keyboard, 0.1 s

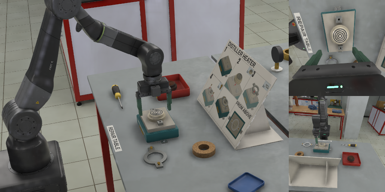R -25 888 1606, 0 100 0, 97 0 24, 102. Base. Camera 1007, -3 46 89, 100 7 0

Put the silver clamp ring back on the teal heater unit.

> a1 s23
